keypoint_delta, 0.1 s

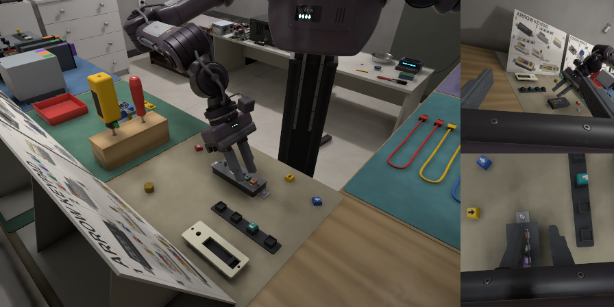R 34 438 518, 37 86 -35, -68 0 -73, 28. L 423 228 390, -98 7 -20, -21 -39 90, 110. Camera 501, 0 60 80, 100 0 0

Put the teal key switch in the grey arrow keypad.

R506498448500500500500500500 L500501498
